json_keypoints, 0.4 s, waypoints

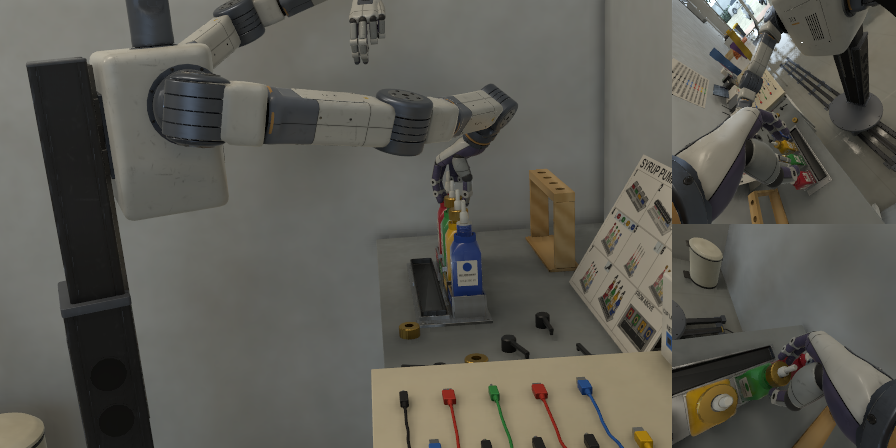R 637 52 191, 1 1 -100, -31 95 1, 47, tips 15 16 124, 24 78 126, 6 78 125, -10 40 66, -21 39 60. L 531 239 493, 0 0 -100, 50 87 0, 50, tips 15 -14 124, 24 -79 125, 6 -79 125, -10 -40 66, -22 -39 59. Base. Camera -142 -1372 587, 32 91 -26, 93 -36 -9
{"right": {"points": [635.8, 51.0, 311.3, 646.9, 20.4, 191.1, 626.2, 83.7, 191.6], "thumb": [15.0, 16.3, 124.3], "index": [24.0, 77.9, 125.7], "middle": [6.1, 77.9, 124.9], "ring": [-9.6, 40.0, 66.3], "little": [-21.3, 39.2, 59.5]}, "left": {"points": [530.6, 238.8, 613.2, 548.1, 269.2, 493.3, 513.4, 208.8, 493.1], "thumb": [14.6, -14.3, 124.4], "index": [24.0, -78.8, 125.4], "middle": [6.0, -79.2, 125.3], "ring": [-10.2, -40.1, 66.1], "little": [-21.7, -39.5, 59.2]}, "base": [0.0, 0.0, 0.000]}

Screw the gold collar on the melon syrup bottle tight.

{"right": {"points": [635.8, 51.6, 310.5, 637.1, 25.2, 190.6, 637.2, 78.0, 190.5], "thumb": [15.0, 20.1, 124.4], "index": [24.1, 74.8, 125.1], "middle": [6.1, 75.9, 125.0], "ring": [-9.7, 39.9, 65.8], "little": [-21.2, 39.2, 58.9]}, "left": {"points": [530.6, 239.5, 612.7, 548.2, 270.0, 492.8, 513.4, 209.3, 492.7], "thumb": [14.8, -14.4, 124.5], "index": [23.9, -78.8, 125.4], "middle": [5.5, -80.0, 124.8], "ring": [-10.3, -40.2, 66.3], "little": [-21.5, -39.5, 59.2]}, "base": [0.1, 0.1, 0.000]}
